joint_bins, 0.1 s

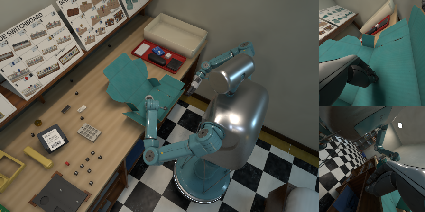R joints 57 85 -82 124 145 -31 -114, 348 -212 801, 24 40 -89, -6 92 40, 4, tips 15 37 124, 21 56 125, 4 56 125. L joints 55 29 -52 109 44 -69 12, 519 45 816, 6 -6 -100, -67 74 -9, 0, tips 15 -49 122, 22 -47 124, 7 -49 124. Torso joints 215. Base. Camera 121 792 2017, 23 -53 -81, -86 -50 8

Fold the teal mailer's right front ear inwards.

141 124 114 130 123 134 134 13 128 128 128 128 128 128 128 128 128 128 128 128 128 128 128 128 0 128 128 128 128 128 128 128 128 128 128 128 128 128
